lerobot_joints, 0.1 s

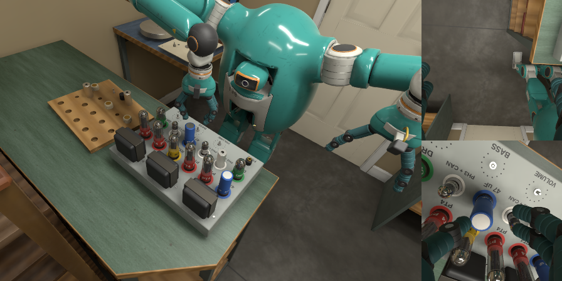R joints 118 47 -84 109 109 -81 -36, 388 -29 167, 0 0 -100, -53 85 0, 45, tips 0 -31 146, 12 30 147, -12 31 147. L joints 101 107 -64 114 -64 104 -56, 342 401 272, 0 0 -100, 0 -100 0, 126, tips 0 75 145, 12 -74 147, -12 -74 147. Torso joints 466. Base. Camera 824 298 650, -59 -35 -73, -61 79 11
{"right_j1.pos": 117.8, "right_j2.pos": 46.9, "right_j3.pos": -84.5, "right_j4.pos": 109.5, "right_j5.pos": 108.7, "right_j6.pos": -80.9, "right_j7.pos": -36.4, "right_grip.pos": 35, "right_thumb_x.pos": 0.0, "right_thumb_y.pos": -31.4, "right_thumb_z.pos": 146.0, "right_index_x.pos": 11.5, "right_index_y.pos": 30.3, "right_index_z.pos": 147.0, "right_middle_x.pos": -11.5, "right_middle_y.pos": 30.7, "right_middle_z.pos": 146.6, "left_j1.pos": 100.7, "left_j2.pos": 107.5, "left_j3.pos": -64.0, "left_j4.pos": 113.7, "left_j5.pos": -64.3, "left_j6.pos": 103.7, "left_j7.pos": -56.0, "left_grip.pos": 100, "left_thumb_x.pos": 0.0, "left_thumb_y.pos": 75.1, "left_thumb_z.pos": 145.4, "left_index_x.pos": 11.5, "left_index_y.pos": -74.0, "left_index_z.pos": 146.6, "left_middle_x.pos": -11.5, "left_middle_y.pos": -74.0, "left_middle_z.pos": 146.6, "t1.pos": 465.9, "forward.pos": 0.0, "left.pos": 0.0, "turn_left.pos": 0.0}

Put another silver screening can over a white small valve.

{"right_j1.pos": 116.3, "right_j2.pos": 56.5, "right_j3.pos": -85.5, "right_j4.pos": 115.6, "right_j5.pos": 108.3, "right_j6.pos": -80.5, "right_j7.pos": -35.1, "right_grip.pos": 36, "right_thumb_x.pos": 0.0, "right_thumb_y.pos": -31.5, "right_thumb_z.pos": 146.0, "right_index_x.pos": 11.5, "right_index_y.pos": 30.4, "right_index_z.pos": 147.0, "right_middle_x.pos": -11.5, "right_middle_y.pos": 30.9, "right_middle_z.pos": 146.5, "left_j1.pos": 100.7, "left_j2.pos": 107.5, "left_j3.pos": -63.9, "left_j4.pos": 113.8, "left_j5.pos": -64.3, "left_j6.pos": 103.8, "left_j7.pos": -55.9, "left_grip.pos": 100, "left_thumb_x.pos": 0.0, "left_thumb_y.pos": 75.1, "left_thumb_z.pos": 145.4, "left_index_x.pos": 11.5, "left_index_y.pos": -74.0, "left_index_z.pos": 146.6, "left_middle_x.pos": -11.5, "left_middle_y.pos": -74.0, "left_middle_z.pos": 146.6, "t1.pos": 465.9, "forward.pos": 0.1, "left.pos": 0.0, "turn_left.pos": 0.0}
